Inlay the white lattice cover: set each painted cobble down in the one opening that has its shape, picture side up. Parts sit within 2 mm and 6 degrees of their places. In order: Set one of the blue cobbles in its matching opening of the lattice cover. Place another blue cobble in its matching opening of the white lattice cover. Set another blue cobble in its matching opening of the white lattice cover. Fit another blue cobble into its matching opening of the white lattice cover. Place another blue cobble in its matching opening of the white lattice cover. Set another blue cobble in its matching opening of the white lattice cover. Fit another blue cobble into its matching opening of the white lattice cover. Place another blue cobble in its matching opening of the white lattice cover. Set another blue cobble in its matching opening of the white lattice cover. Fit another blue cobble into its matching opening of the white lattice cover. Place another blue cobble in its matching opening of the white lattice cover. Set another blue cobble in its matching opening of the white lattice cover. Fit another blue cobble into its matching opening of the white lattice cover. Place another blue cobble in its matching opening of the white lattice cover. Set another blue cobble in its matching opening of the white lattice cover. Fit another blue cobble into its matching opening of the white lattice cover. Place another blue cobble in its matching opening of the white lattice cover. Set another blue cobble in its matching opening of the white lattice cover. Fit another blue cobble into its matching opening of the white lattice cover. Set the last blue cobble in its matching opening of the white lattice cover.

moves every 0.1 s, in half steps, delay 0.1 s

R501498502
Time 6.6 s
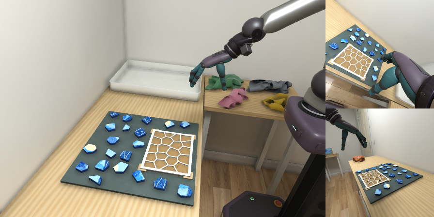C532 R548594441500600500402500518096t515488623i521606624m504606625r487607622l472604602e650495431

B504503500
B514509500
B526518500
B538526499
R495504496 B545531499
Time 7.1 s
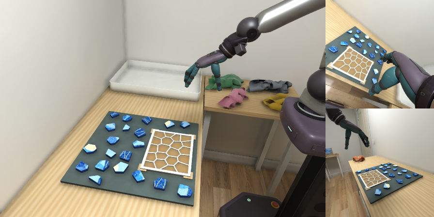C532 R540593438499600500402500518096t515488623i521606624m504606625r487607622l472604602e644495428

B547533500
B543531500
B536525500
B525517499
B512508500
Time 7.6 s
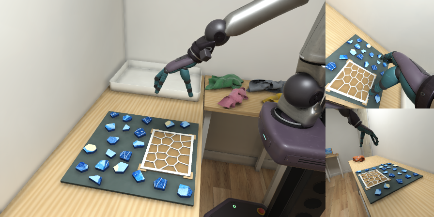C532 R514594426500600500402500518096t515488623i521606624m504606625r487607622l472604602e618495416

hold
hold
hold
hold
hold
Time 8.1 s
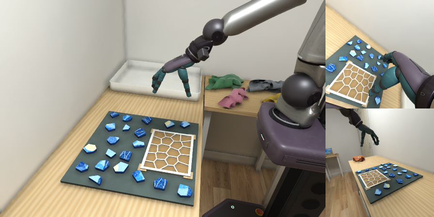C532 R513594426500600500402500518096t515488623i521606624m504606625r487607622l472604602e615495415

hold
hold
hold
Rm500497500
Ri498500500m500480498r500487501l500497502
Ri496500500m501453483r500460494l502476507
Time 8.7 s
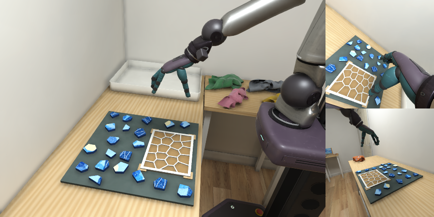C532 R513594425500600500402500518096t515488623i521606624m504604625r487606622l472604602e615495415

Ri495500500m502445459r502440468l506444494
Rm502463455r503451451l507440465
Ri498500500m501486469r503478455l504464454
Rl501493468
Rm500499496l500501487
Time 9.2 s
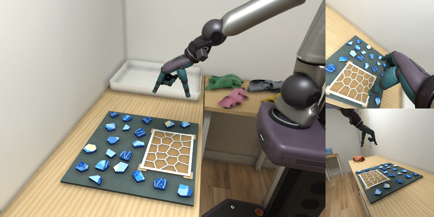C532 R513594425500600500402500518072t515488623i516605624m506544577r490540571l478537568e615495415

Rt500502501i500498501r500500497l501501495
R490512500500492500500t500512501i500489501
R475528496500484500500i500488501
R455550496500474500500t500513501i500487500
R441564494500466503500i500488500
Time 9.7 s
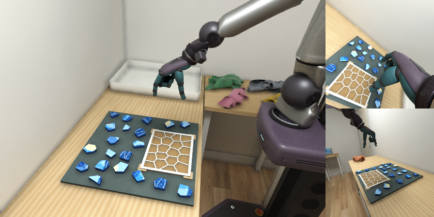C532 R511596425500600500401500514058t515497625i515595625m506543574r490540566l479539560e612495414

R432572495500460503500t500506499i500487500
R423584492500454503500t500509499i500487500
R411596490500446503500t500510500i500494500
R400606489498440504500t500510500i500495500
R395610488497438502500t500501500i500498500
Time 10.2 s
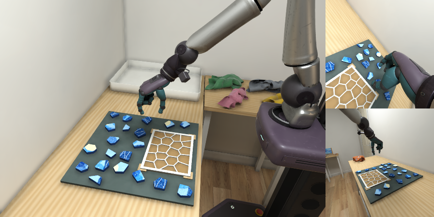C532 R494615423500600501402500479033t515512625i515577625m506543574r490540566l479539560e587501423

R393610486497438502500t500508499i500488498m500500498r500500498l500500498
R395612485498438504500t500503500i500498500m500501500r499500500l500500499
R395614485498436504500t500504500r500500501
R396614486498436504500t500502500m500500501r500500501l500500501
R410600489498444504500
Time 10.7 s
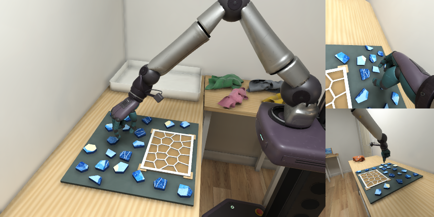C532 R470639420499600499422498437025t515519624i516573625m506544574r490540566l479539559e557525443

R431580491500456503500
R459548495500474503500
R480522497
R496506501500496500500
hold
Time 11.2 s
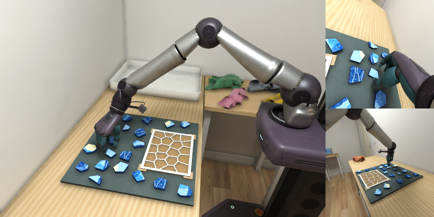C532 R458652418498600498440497420023t515520624i516573625m506543574r490540566l479539560e543548446

hold
R502514499
R502528499
R502534499500498500500
R503532500
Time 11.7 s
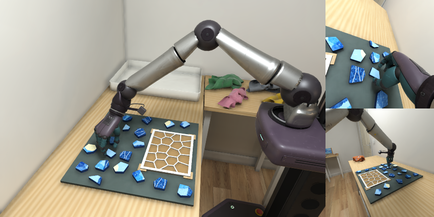C532 R458656418499600498440497420023t515520624i516573625m506543574r490540566l479539560e542550446

R503524500
R503516500
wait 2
R503500500
R502496499t499500500
hold
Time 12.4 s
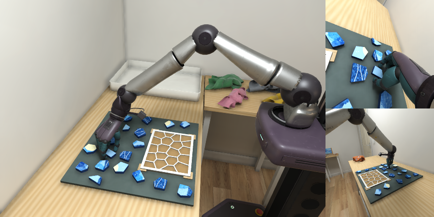C532 R458660418499600498441498419023t515520624i516573625m506543574r490540566l479539560e541553446

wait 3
R501498502
hold
Rt500505500i499496500
R503498500498502501500
Ri499495500
Rt500504500i500495500
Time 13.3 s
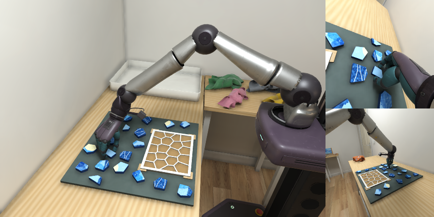C532 R458659418499600497441497420017t515524624i515570625m506543574r490540566l479539560e541553446

Ri500495500
Rt500504500i500494500
Rt500501499i500497499
Rt501504499i501495498m500500498r500500498l500500498
R501484502m500500497r500500497
R503458500t501507499i501495499m500500497r500500497l501500497
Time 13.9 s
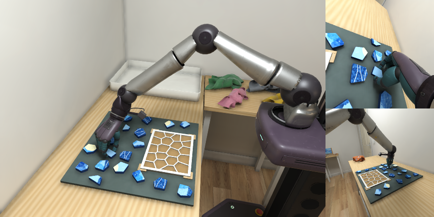C532 R458659418498600497440497420014t515526624i515566625m506543574r490540566l479539559e541553447

R507442500500508500500t500507499m500500497r500500497
R513448498502522499500t500506499m500500497l501501498e521440482
R524464492502544499500e526432478
R535478487502570499500i500494499m500501498r500501498l500501498e532422469
R547488486502588499500e533422461
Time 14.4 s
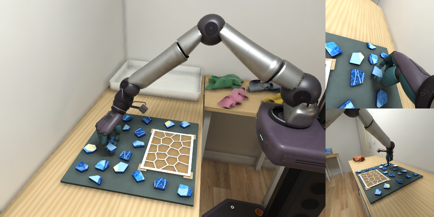C532 R459651418498600498434497425013t515527624i515566625m506543569r490540562l479540556e545543445

R552494487502598499500e529428444
R555498487502600499500e521438420
R554498486502600499500e514446386
R553500488502602499500e510456354
R551498488502602499500e510470347
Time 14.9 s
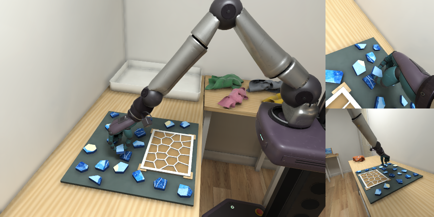C532 R470649414498600499401498489013t515527624i515566626m506544567r490541560l479540554e551528432

R549498486503602500500e510484371
R552498487502600499500e507496411
R554500486500600497500
R554500486500600497500
R554502483500602497500
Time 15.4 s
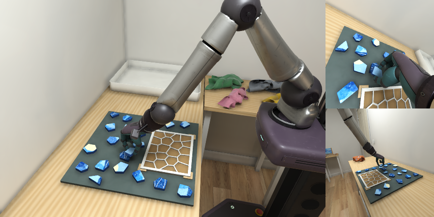C532 R480649411498600500421498561013t515527624i515566626m506544567r490541560l479540554e553524408

R552500480499600498500
R551502482499600498500
R550504484499600498500e478534479
R545518484498592497500e473540480
R535538484499574498500e468548484
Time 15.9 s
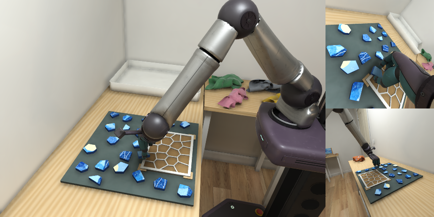C532 R492649408499600501485499599013t515527624i515566626m506544567r490541560l479540554e550528403

R523542491499548498500e470546490
R512530496500526500500
hold
R503502500498502501500
hold
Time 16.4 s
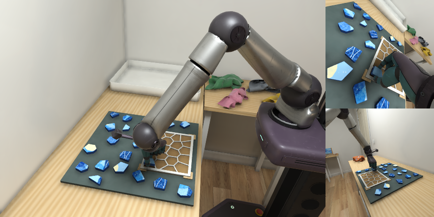C532 R497656406500600501521499598013t515527624i515566626m506544567r490541560l479540554e545536400

R501498502
R501500502
R503504500
R504508499
R503508500
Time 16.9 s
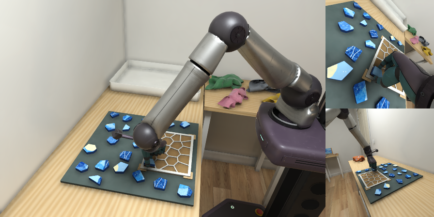C532 R497656406500600500521500598013t515527624i515566626m506544567r490541560l479540554e545536401

R503508500
hold
hold
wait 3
R504498502
R504496502
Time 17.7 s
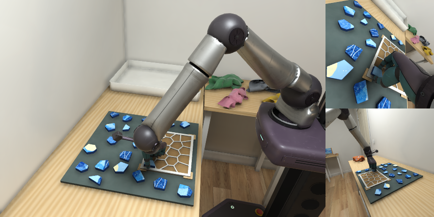C532 R497658406500600500520500598013t515527624i515566626m506544567r490541560l479540554e544537400

hold
hold
hold
Rt500504499i501495499
R504500502500498500500t500501500i500498500
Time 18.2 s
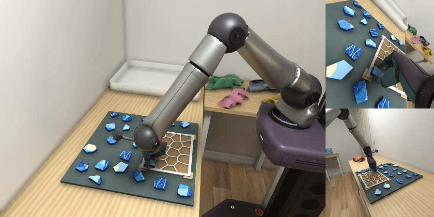C532 R497657406500600500520500598013t515527624i515566626m506544567r490541560l479540554e545536400

Rt500499500i500501500
Rt500497500i500503500
R501498502t500496500i500504500
hold
R501498502t500499500i500502500m500500502r500500502l500500502
